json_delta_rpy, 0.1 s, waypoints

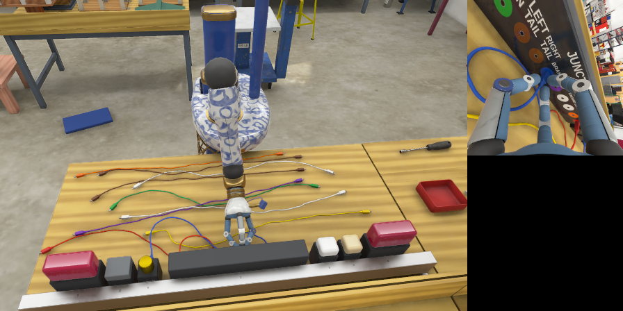R 651 -9 56, 90 0 -44, 22 -86 45, 13, tips 0 -17 145, 11 6 144, -12 6 145. Base. Camera 1131 -117 962, -69 11 -72, 13 99 2

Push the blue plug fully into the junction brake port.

{"arm": {"position": {"x": -13.4, "y": -0.6, "z": 15.5}, "rotation": {"roll": 0.3, "pitch": 0.3, "yaw": -0.1}, "grip": 0.23, "thumb": {"thumb_x": 0.0, "thumb_y": -6.1, "thumb_z": 1.7}, "index": {"index_x": 9.4, "index_y": 5.1, "index_z": 1.8}, "middle": {"middle_x": -8.9, "middle_y": 6.5, "middle_z": 1.8}}, "base": {"forward": -0.5, "left": 0.2, "turn_left": 0.0}}
